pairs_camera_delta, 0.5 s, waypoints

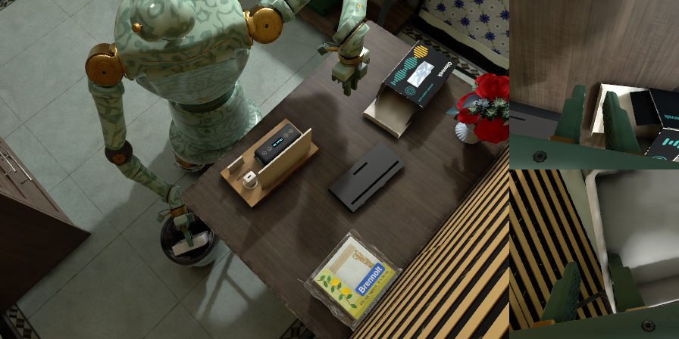R -257 295 1523, 34 94 11, -10 -8 99, 30. L 289 -243 1138, 21 50 84, 70 -68 23, 20. Base. Camera 1857, -6 -37 -93

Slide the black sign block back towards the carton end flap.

R: position x=-6 y=-11 z=+11 rotation rx=+9.5 ry=-3.6 rz=+0.8 | L: position x=+0 y=+0 z=+0 | base forward=+0 left=+0 turn_left=+0.0
